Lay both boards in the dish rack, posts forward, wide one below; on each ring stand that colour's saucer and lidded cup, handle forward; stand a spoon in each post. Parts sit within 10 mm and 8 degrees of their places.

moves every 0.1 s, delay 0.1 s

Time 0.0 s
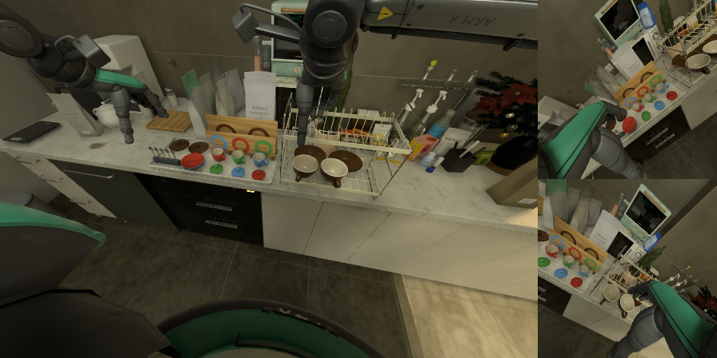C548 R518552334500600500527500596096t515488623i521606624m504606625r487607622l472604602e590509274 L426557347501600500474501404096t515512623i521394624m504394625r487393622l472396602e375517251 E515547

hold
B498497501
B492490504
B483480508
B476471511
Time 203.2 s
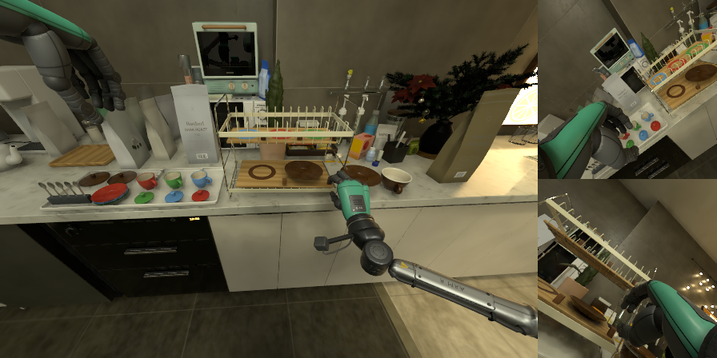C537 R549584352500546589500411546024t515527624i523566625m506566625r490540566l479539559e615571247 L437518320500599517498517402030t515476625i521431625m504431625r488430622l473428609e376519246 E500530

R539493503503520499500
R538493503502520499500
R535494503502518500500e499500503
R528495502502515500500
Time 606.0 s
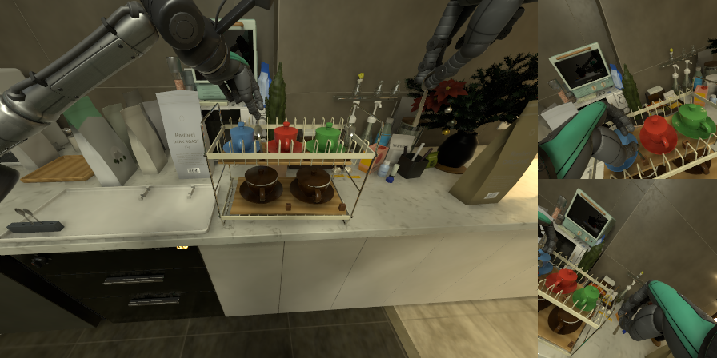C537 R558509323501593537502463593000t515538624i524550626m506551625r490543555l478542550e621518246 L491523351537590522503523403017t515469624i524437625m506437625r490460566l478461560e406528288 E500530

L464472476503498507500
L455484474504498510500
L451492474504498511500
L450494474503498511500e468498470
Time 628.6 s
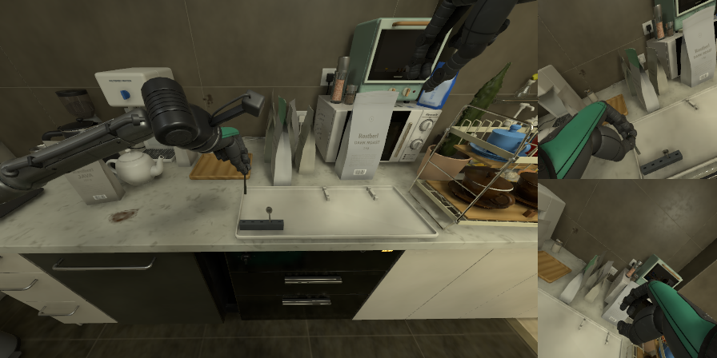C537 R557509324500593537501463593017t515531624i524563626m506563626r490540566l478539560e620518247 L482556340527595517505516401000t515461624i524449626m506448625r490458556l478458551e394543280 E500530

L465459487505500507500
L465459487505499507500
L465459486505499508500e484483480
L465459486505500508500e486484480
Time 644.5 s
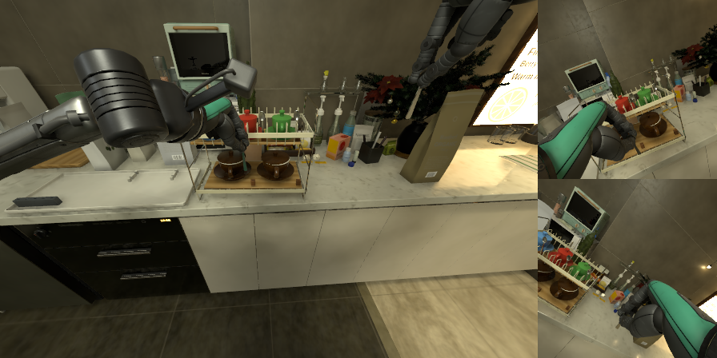C537 R556509325500593538500462593000t516541624i524551626m506552625r490543556l478542551e620519249 L489544336535584541507542409000t515461624i524449625m507448625r490457556l478458551e395543280 E500530

L543536497502502489500e522524515
L543536498502502489500e524527514
L542536504502502489500e525528512
Rt502518493m500492496 L534533518502502491500
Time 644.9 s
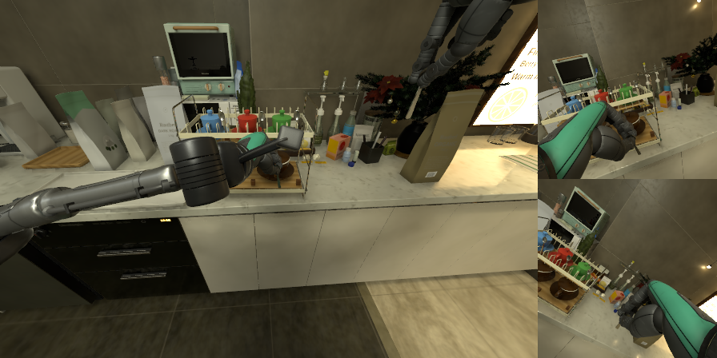C537 R556509325500593538500462593000t516541624i524551626m506552625r490543556l478542551e620519249 L505556335547578542510542410000t515461624i524449625m507448625r490457556l478458551e402551285 E500530

L522529533502502493500
L505524545501501496500t501485494i498508497
L493517549e501505499
L488510543e499499500
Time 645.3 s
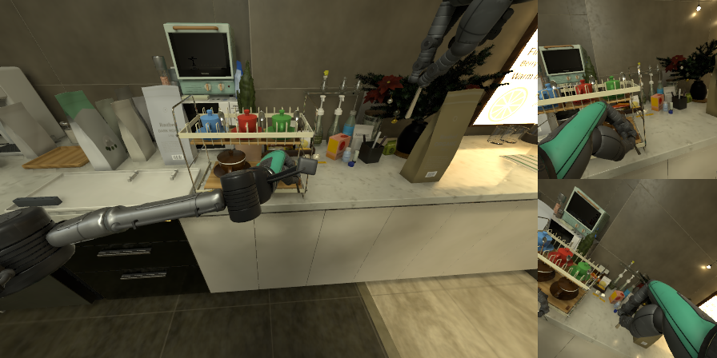C537 R556509325500593538500462593000t516541624i524550626m507552625r490543556l478542551e620519249 L515568346555572542512543410000t515461624i524449625m507448625r490457556l478458551e409559287 E500530

L490506532e500498501
L494503518e500499500
hold
hold
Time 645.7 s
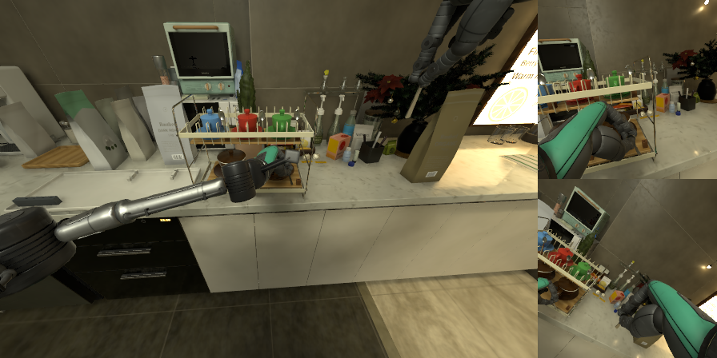C537 R556509325500593538500462593000t516541624i524550626m507552625r490543556l478542551e620519249 L512572360556572542512543410000t515461624i524449626m507448625r490457556l478458551e409559287 E500530

hold
hold
hold
L507500509
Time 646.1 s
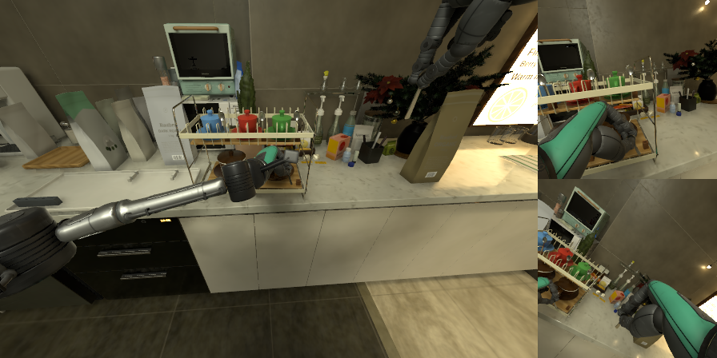C537 R556509325500593538500462593000t516541624i524550626m507552625r490543556l478542551e620519249 L512572360556572542512543411000t515461624i524449626m507448625r490457556l478458551e409559287 E500530

L515500518500499500500
Ri498492497m498491495 L519501523
L516501523500499500500
L509501519
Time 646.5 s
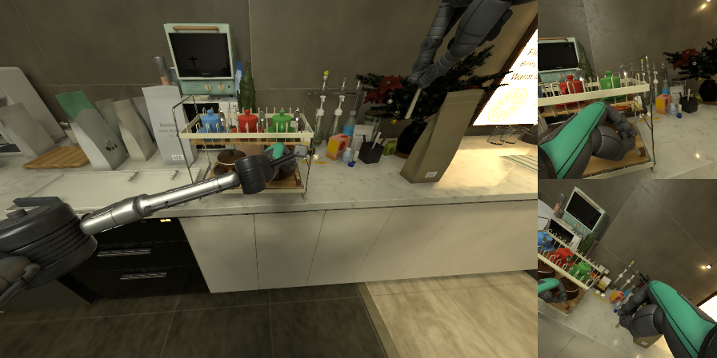C537 R556509325500593538500462593000t516541624i524549625m506552625r490543556l478542551e620519249 L518572367555572542513543411000t515461624i524449626m507448625r490457556l478458551e415559290 E500530

L503500514
L499500508
hold
hold
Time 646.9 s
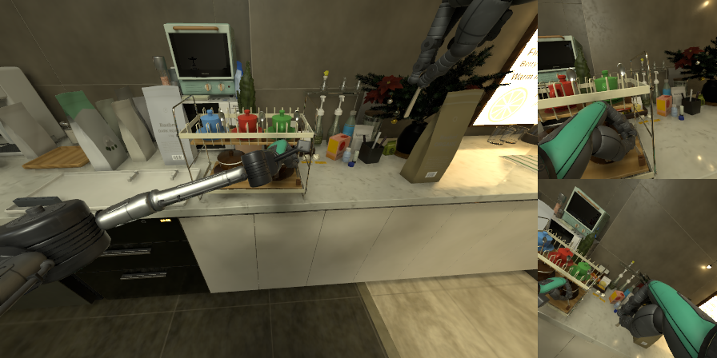C537 R556509325500593538500462593000t515541624i525549625m506552625r490543556l478542551e620519249 L519572372555572543513543411000t515461624i524449626m507448625r490457556l478458551e419559292 E500530

hold
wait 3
L501501500
L501503500e501498501
L502505501
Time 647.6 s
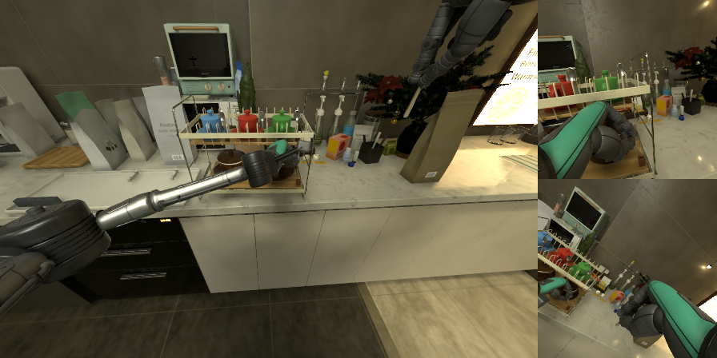C537 R556509325500593538500462593000t515541624i525549625m506552625r490543556l478542551e620519249 L519573372555572543513543411000t515461624i524449626m507448625r490457556l478458551e419559292 E500530

L502505501
L502506500
L502506501
L501504501t502485494i497508496
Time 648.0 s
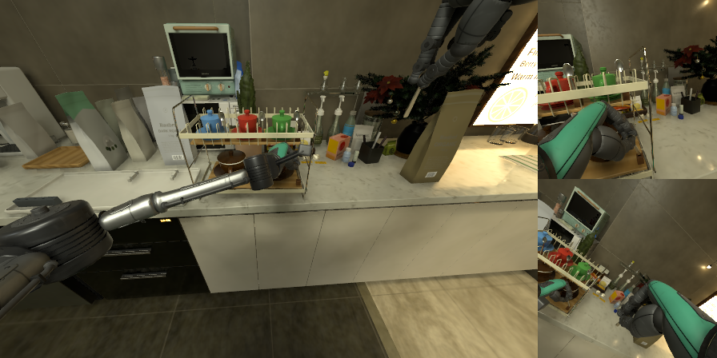C537 R556509325500593538500462593000t515541624i525549625m506552625r490543556l478542551e620519249 L520575372555572543513543411000t515461624i524449626m507448625r490457556l478458551e420560292 E500530

L501503501
L500501501
L500501502
L500501501
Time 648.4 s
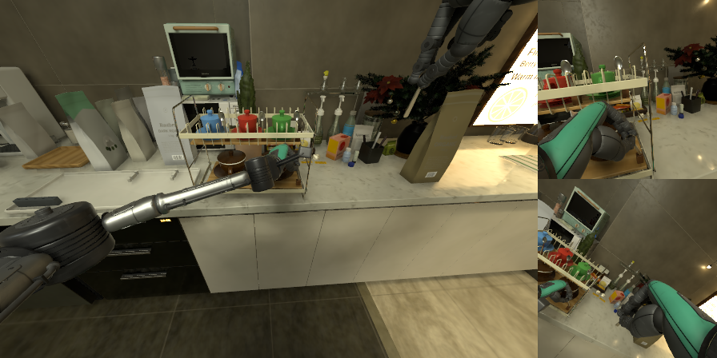C537 R556509325500593538500462593000t515541624i525549625m506552625r490543556l478542551e620519249 L520576373555572543513543411000t515460624i524449625m507448625r490457556l478458551e421560292 E500530

hold
L500501500
hold
L501501502499500501500
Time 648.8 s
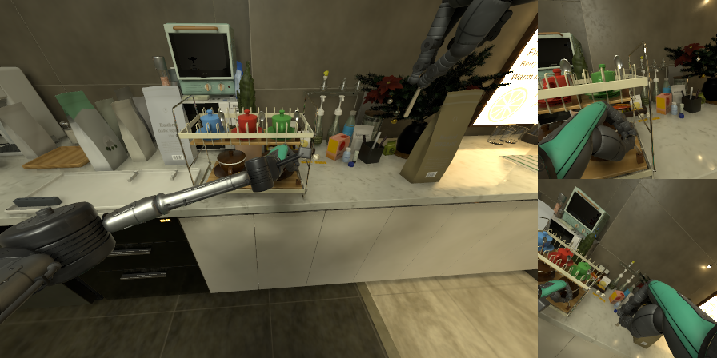C537 R556509325500593538500462593000t515541624i525549625m506552625r490543556l478542551e620519249 L520577373555572543513543411000t515460624i524449625m507448625r490457556l478458551e421561292 E500530

L502500503498499502500
L502499504496499502500
L502499504494499502500
Rt503519492m500492496 L502499504498498502500
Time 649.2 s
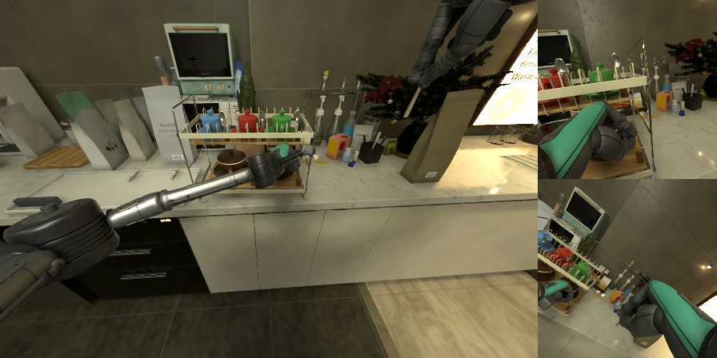C537 R556509325500593538500462593000t515541624i525549625m506552625r490543556l478542551e620519249 L521577374553575540513540409000t515460624i524449625m507448625r490457556l478458551e423560293 E500530

L502500504504497502500
L503501503510496503500
L503501503514495504500e509507501
L505501502514495505500
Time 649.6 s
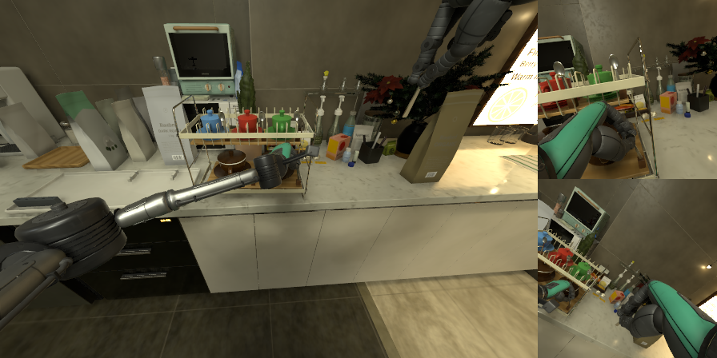C537 R556509325500593538500462593000t515541624i525549625m506552625r490543556l478542551e620519249 L522577376548574547516546413000t515460623i524448625m507448625r490457556l478458551e425560294 E500530

L506502502513496505500
L506503502508497505500t501487495i497510496
L505503503504498506500
L498499500499501499500
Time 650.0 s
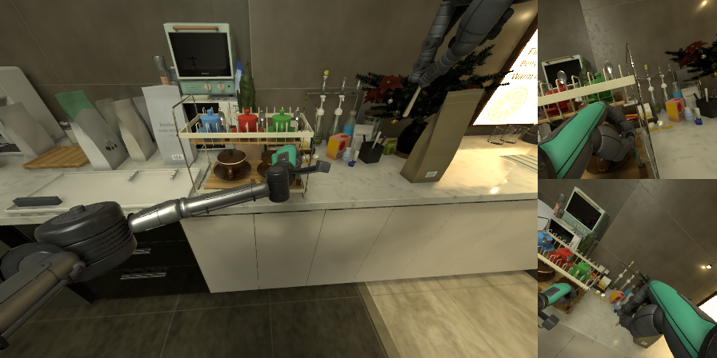C537 R556509325500593538500462593000t515541624i525549625m506552625r490543556l478542551e620519249 L524577377541569560516559421000t515459623i524447626m507448625r490457556l478458551e429562294 E500530

hold
hold
hold
hold
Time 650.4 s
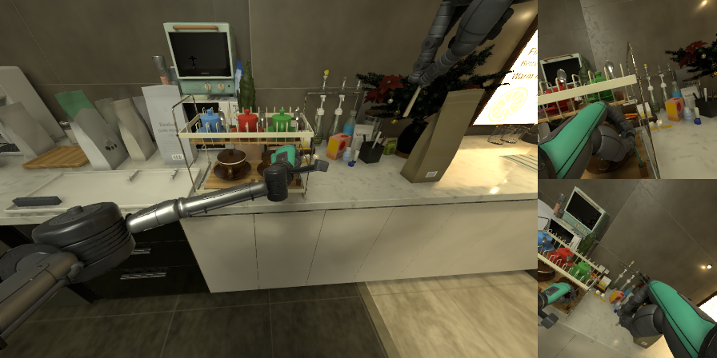C537 R556509325500593538500462593000t515541624i525549625m506552625r490543556l478542551e620519248 L523577377543569559516558420000t515459623i523447626m507448625r490457556l478458551e429562293 E500530

hold
hold
L500500500
L502502501501499502500
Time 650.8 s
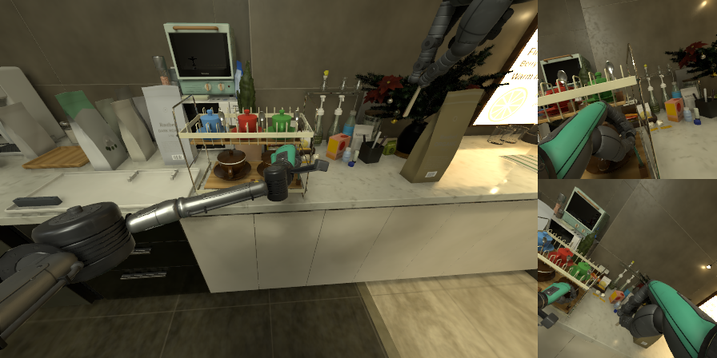C537 R556509325500593538500462593000t515541624i525549625m506552625r490543556l478542551e620519249 L523577377543569559516558420000t515459623i523447626m507448625r490457556l478458551e428562294 E500530

L504503502502498505500
L505504502501498505500
L505504502499499504500
L503505503498499503500t500489496i498511496m499508496
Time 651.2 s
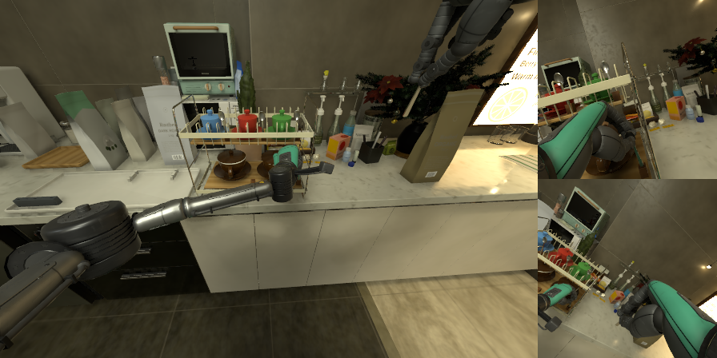C537 R556509325500593538500462593000t515541624i525549625m506552625r490543556l478542551e620519249 L524578378538570560515560421000t515459623i523447626m507447625r490457556l478458551e431562294 E500530

L499499500500500500500
hold
hold
hold
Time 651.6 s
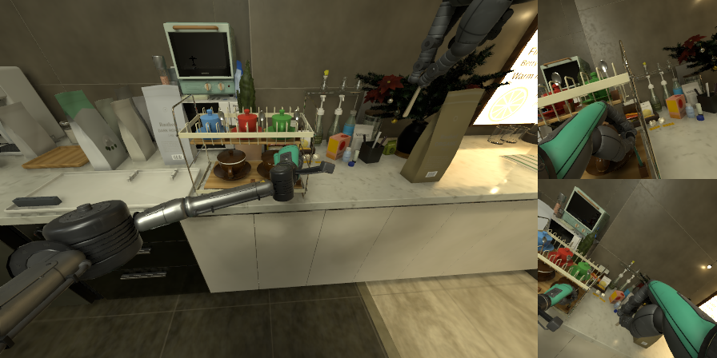C537 R556509325500593537500463593000t515541624i525549625m506552625r490543556l478542551e620519248 L524578378537571560514559421000t515460623i525447626m506448625r490457556l478458551e431562294 E500530

L500498499
hold
L500498500500500501500t500492497i498507497m499505497
Lt500498499i499502499m500501499
Lt500501500i500499500m500499500
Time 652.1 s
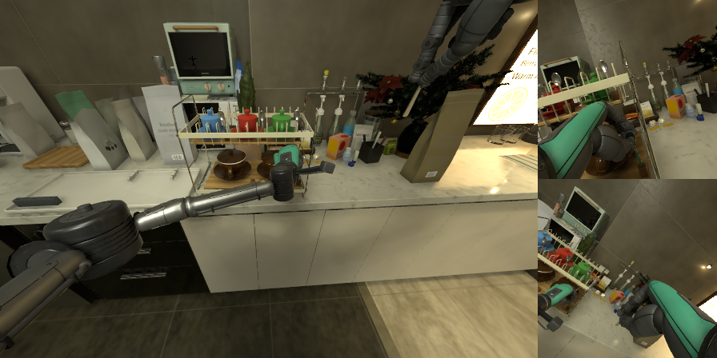C537 R556509325500593538500462593000t515541624i525549625m506552625r490543556l478542551e620519249 L524578378537571560514559421000t515460623i525447626m506448625r490457556l478458551e432561294 E500530

Lt500501500i500499500m500498500
L500500500t500502500i500498500m500498500
Lt500502500i500498500m500498500
Lt500507501i500492500m500493500r500501502l500501501
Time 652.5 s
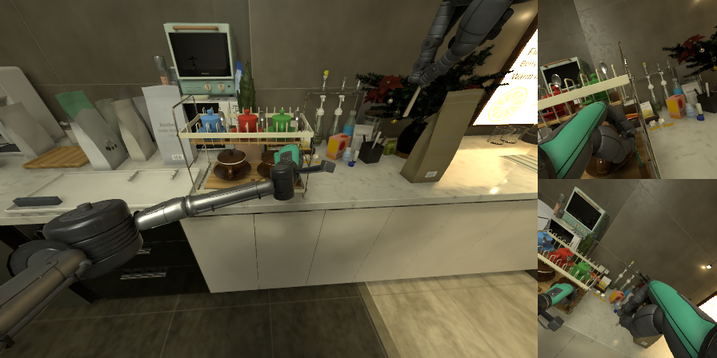C537 R556509325500593538500462593000t515541624i525549625m506552625r490543556l478542551e620519249 L524578378537571560514559421002t515462623i525445626m506445625r490457556l478458551e432561294 E500530

Li499494500r500503503l501503503
Lt500503501i499496499r500502506l501502505
Rt504519492m499491495 Lr500501504
Ll500500502
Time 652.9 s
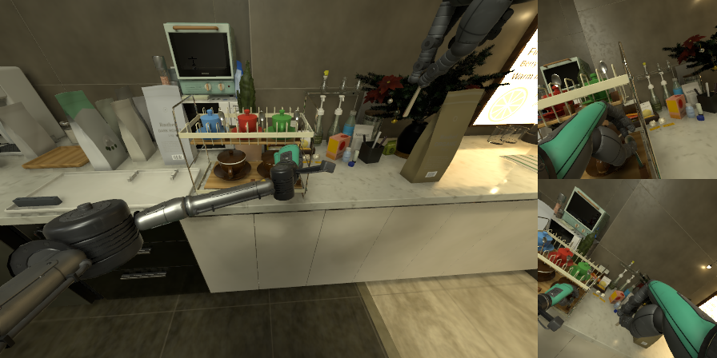C537 R556509325500593538500462593000t515541624i525549625m506552625r490543556l478542551e620519249 L524578378537571560514559421015t515468624i524438626m506439625r490460559l479461554e432561294 E500530

Lr500500502l500500502
Lr500500502
Lr500500502
Li500501500r500500502l501500502
Lr500500502
L493500500r500500502
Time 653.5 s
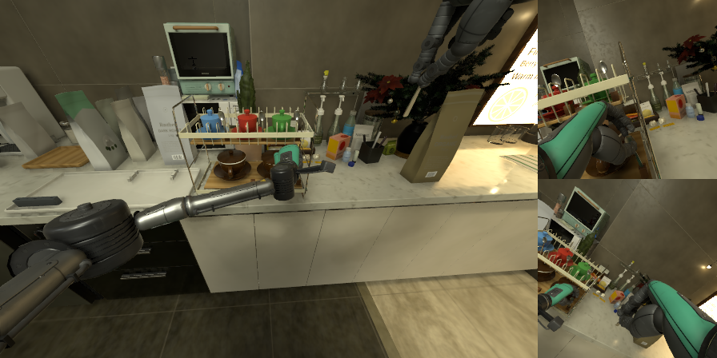C537 R556509325500593538500462593000t516541624i525550625m506552625r490543556l478542551e620519249 L524578378537571560514559421014t515467625i524439625m506439625r490460564l479461558e432561294 E500530

L483500499l500500501
L479498488
L482494473e475499494
L490487459e477497494
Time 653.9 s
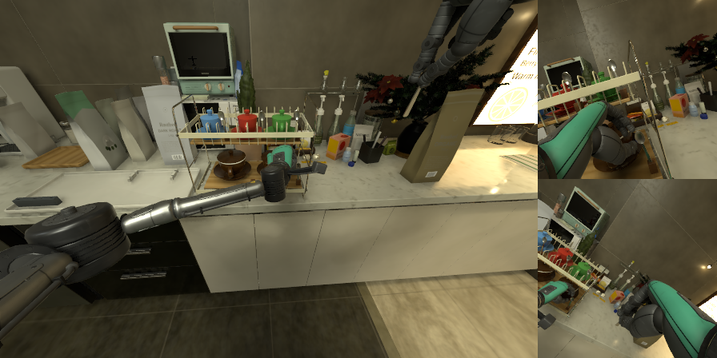C537 R556509325500593538500462593000t516541624i525550625m506552625r490543556l478542551e620519249 L519577375537571560514560421014t515467625i524439625m506439625r490460566l479461560e427562293 E500530

L495481451e482496495
L499473450e488494497
L500468453499500501500e492491500
L493463458498500502500e491486501
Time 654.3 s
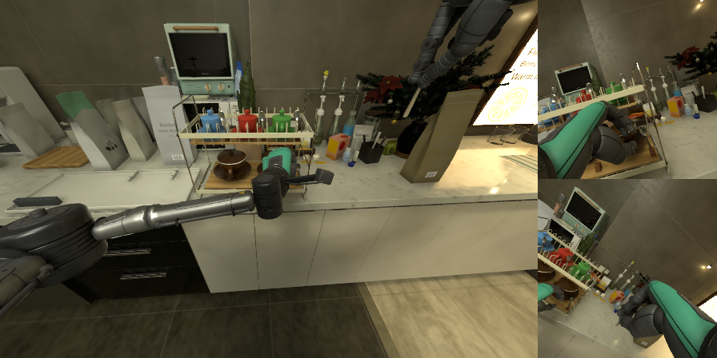C537 R556509325500593538500462593000t516541624i525550625m506552625r490543556l478542551e620519249 L516569357537571560514560421014t515467625i524439625m506439625r490460566l479461560e419561291 E500530

L483461464497499503500e486481500
L470461473496499505500
L461462481495499507500
L456465486495499508500
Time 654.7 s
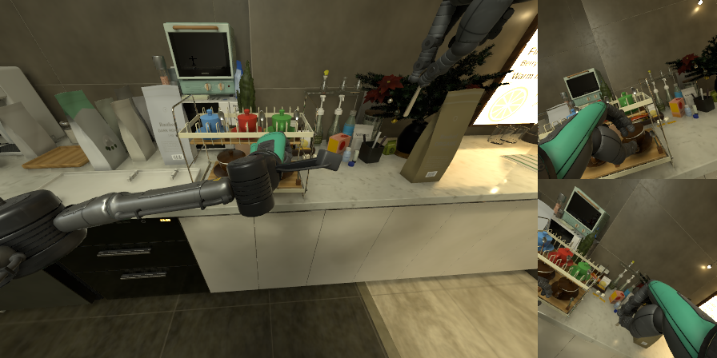C537 R556509325500593538500462593000t516541624i525550625m506552625r490543556l478542551e620519249 L508554344533575558512557419014t515467625i524439625m506439625r490460566l479461560e413554291 E500530

L455465488495499508500
L454465490495499508500e468475482
L454465492494499508500
L454465492494499508500
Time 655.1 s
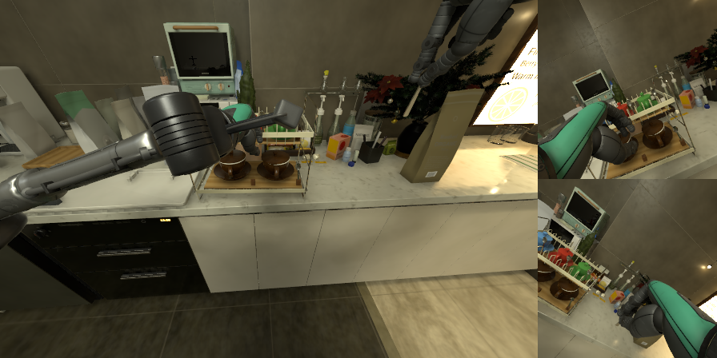C537 R556509325500593538500462593000t516541624i525550625m506552625r490543556l478542551e620519249 L489541339524582553507553415014t515467625i524439625m506439625r490460566l479461560e401545285 E500530

L455466490494499507500
L455467487495498507500
L455468485495498507500
L455468484495499507500e481483476
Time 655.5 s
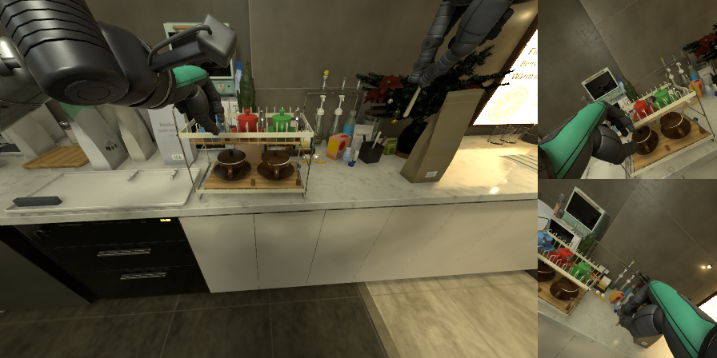C537 R556509325500593538500462593000t516541624i525550625m506552625r490543556l478542551e620519249 L471528334514587547504547412014t515467625i524439625m506439625r490460566l479461560e391537277 E500530

L455467485495499507500e482484476
L455467487495499508500
L456468488495499508500
L463473490495499506500
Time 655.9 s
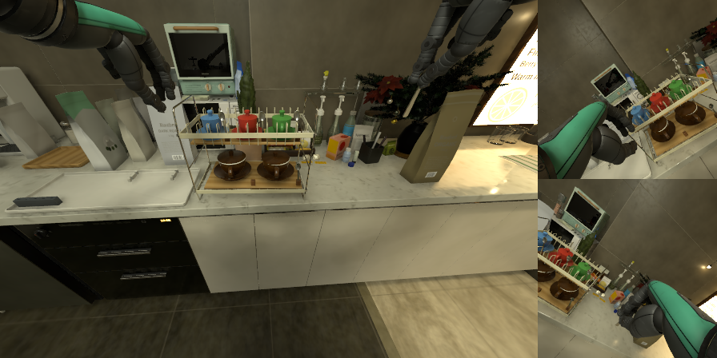C537 R556509325500593538500462593000t516541624i525550625m506552625r490543556l478542551e620519249 L450514328504592540499540408014t515467625i524439625m506439625r490460566l479461560e383531266 E500530

L471479492496499505500
L483488496
hold
L499499500
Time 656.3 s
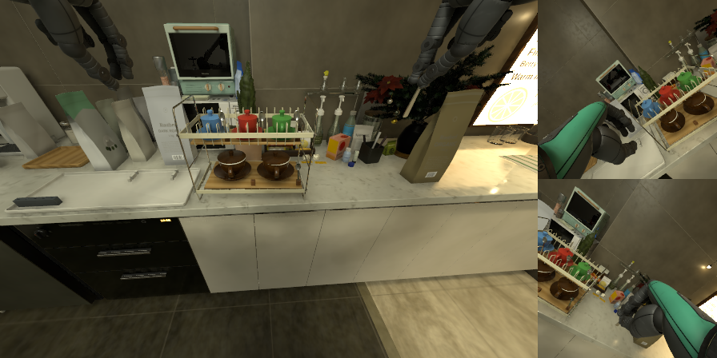C537 R556509325500593538500462593000t516541624i525550625m506552625r490543556l478542551e620519249 L442508325500593537498537407014t515467625i524439625m506439625r490460566l479461560e381529264 E500530

hold
hold
R488510501501499503500
R475521503501499506500
R464532505501498509500
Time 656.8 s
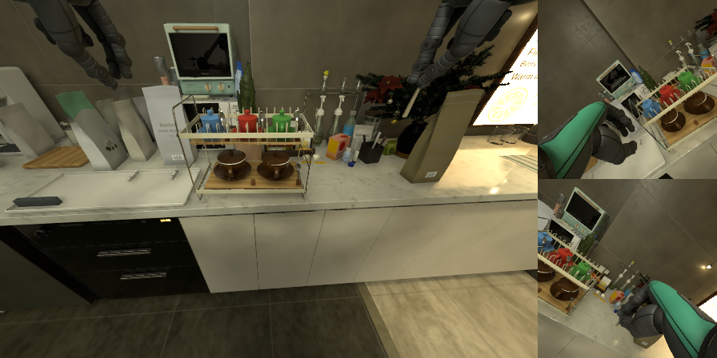C537 R555510325499592538500462592000t516541624i525550625m506552625r490543556l478542551e620519249 L442508325499593537499537407014t515467625i524439625m506439625r490460566l479461560e381529264 E500530

R460535508502498511500
R458537512502498511500
R458536517502497511500
R457535520502497511500e489503523
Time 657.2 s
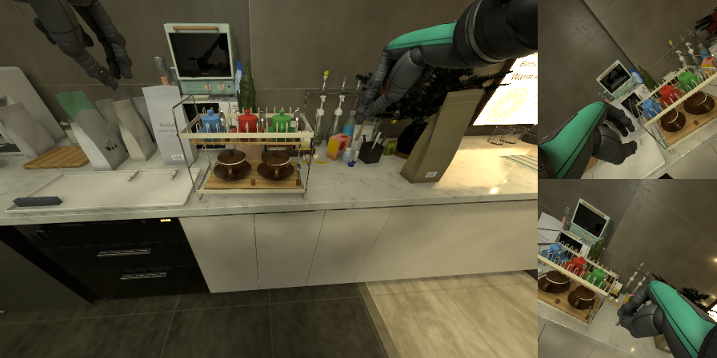C537 R539524328485591540503460592000t516541624i525550625m506552625r490543556l478542551e619522254 L442508325499593537499537407014t515467625i524439625m506439625r490460566l479461560e381529264 E500530

R457534520502498510500
R456534517502498510500
R456535513502498511500
R456536508502497511500
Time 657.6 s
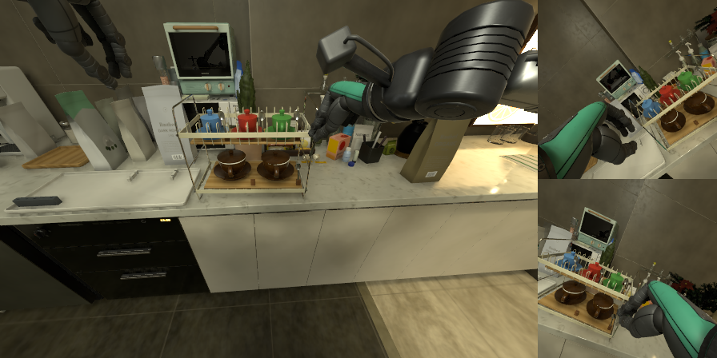C537 R521537336471587541506459591000t516541624i525550625m506552625r490543556l478542551e613523264 L442508325499593537499537407014t515467625i524439625m506439625r490460566l479461560e381529264 E500530

R456537504502497511500
R457539498502497512500e480519525
R459541496502498512500e478522524
R467540503502498511500e482526519
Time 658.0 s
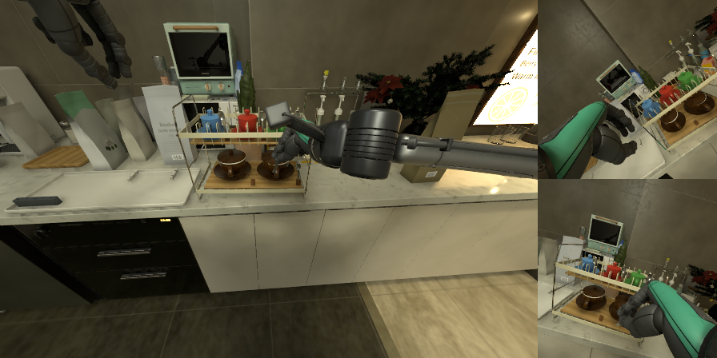C537 R503552338457580542509458590000t516541624i525550625m506552625r490543556l478542551e605530276 L442508325499593537499537407014t515467625i524439625m506439625r490460566l479461560e381529264 E500530

R478539516502498510500e486528513
R493530534e494521506
R505520546e497512503
R511510545e498505502
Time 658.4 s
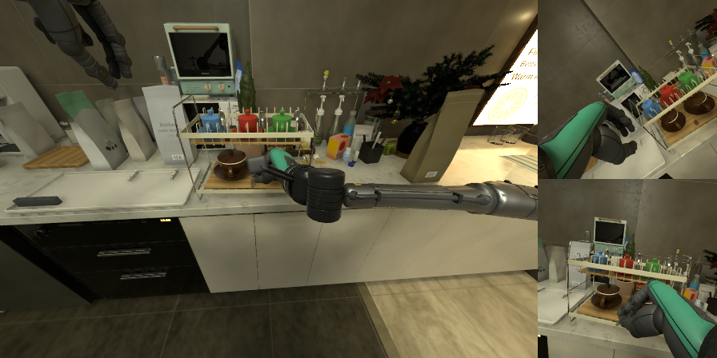C537 R492567343446573542512457590000t516541624i525550625m506552625r490543556l478542551e599540282 L442508325499593537499537407014t515467625i524439625m506439625r490460566l479461560e382529264 E500530

R509506534e498502502
R506502518e498501501
R503499507
hold
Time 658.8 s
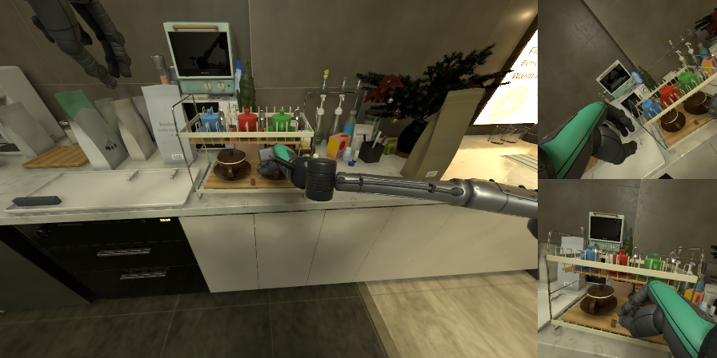C537 R496571357446573542512457590000t516541624i525550625m506552625r490543556l478542551e598541282 L442508325499593537499537407014t515467625i524439625m506439625r490460566l479461560e381528264 E500530

hold
hold
R500500500t503520491m499492495
hold
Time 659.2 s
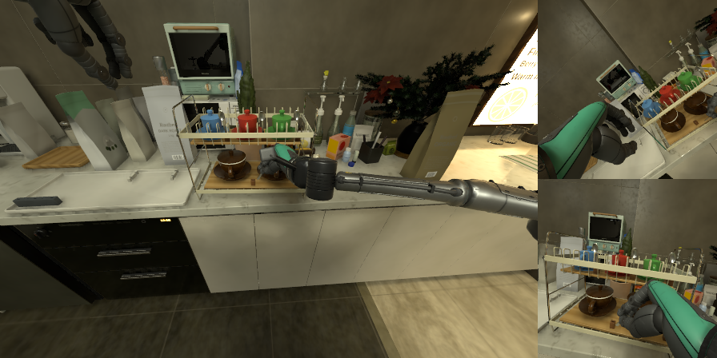C537 R496571357446573542512457590000t516541624i525550625m506552625r490543556l478542551e598541283 L442508325499593537499537407014t515467625i524439625m506439625r490460566l479461560e381529264 E500530

hold
hold
R496505508500500501500
R491510515
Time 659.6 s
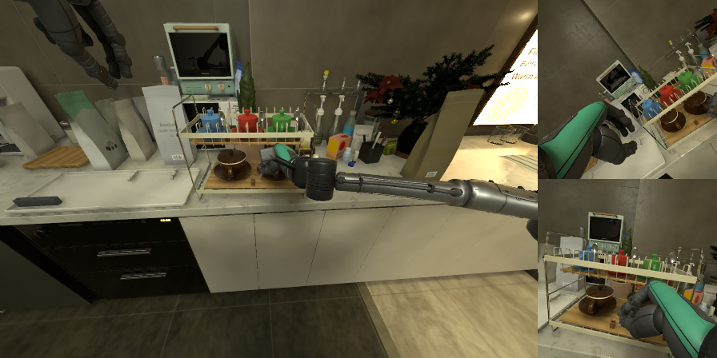C537 R496571357446573542512457590000t516541624i525550625m506552625r490543556l478542551e598541283 L442508325499593537499537407014t515467625i524439625m506439625r490460566l479461560e381529264 E500530

R490512519501501501500
R491509519501501501500e487505508
R495506516e490502506
R498502512e494499504
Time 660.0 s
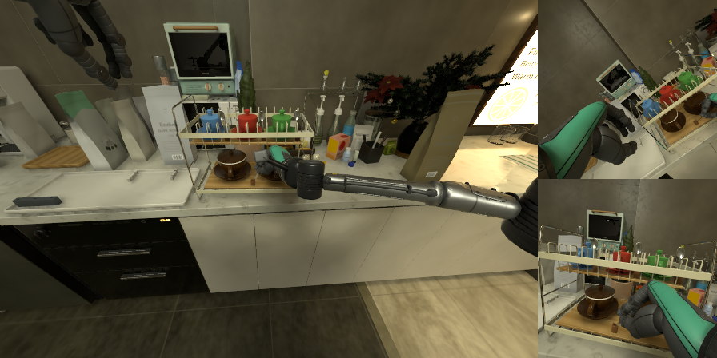C537 R492576365445572543513457589000t516541624i525550625m506552625r490543556l478542551e592544286 L442508325499593537499537407014t515467625i524439625m506439625r490460566l479461560e381529263 E500530

R501501506
R501500503
hold
hold
